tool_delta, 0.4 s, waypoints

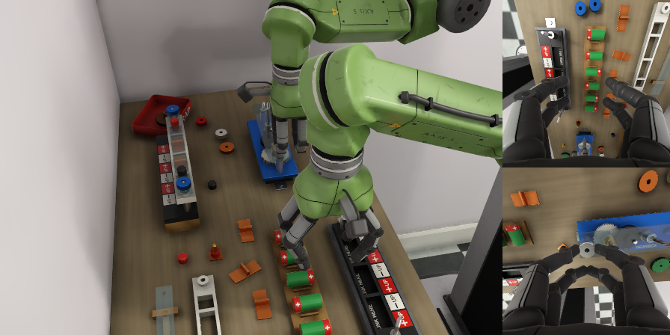R 52 592 735, 0 100 0, -9 0 100, 18, tips 18 -15 147, 18 18 147, -18 7 143, -18 -5 143. L 86 533 441, 0 100 0, -99 0 -17, 55, tips 18 36 146, 18 -36 146, -18 -36 147, -18 36 146. Base. Camera 683, -2 66 75, 100 3 0

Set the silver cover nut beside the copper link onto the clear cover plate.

R509487500500500610485t500514494i500481493m500493497r500507496 L500500500500500500501t500500500m500500500 B500500500
